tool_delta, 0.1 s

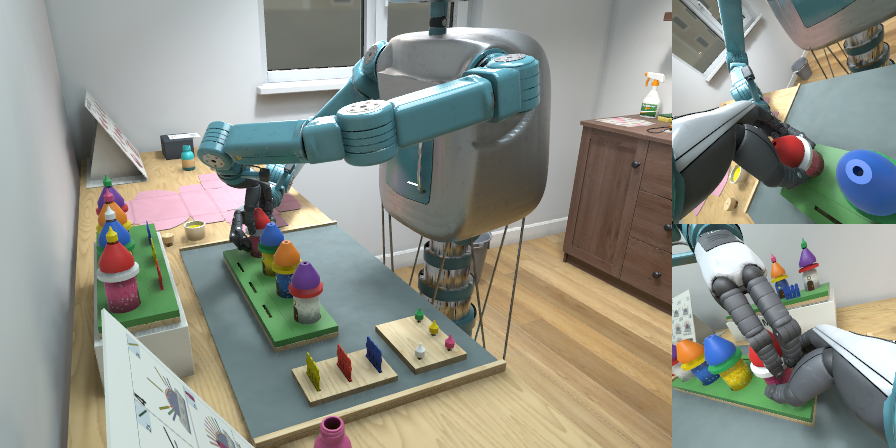R -171 460 1043, 35 50 -80, -92 -1 -40, 37, tips 16 21 124, 22 72 125, 5 73 125. L -169 412 1042, 2 100 4, -26 4 -96, 59, tips 15 -9 124, 21 -84 125, 4 -83 125. Base. Camera 520, 0 37 93, 100 1 0

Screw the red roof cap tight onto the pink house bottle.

R495500503500499501485t500532490i499479494m499490497 L500501500500497448500t500500500i500500500m500500500
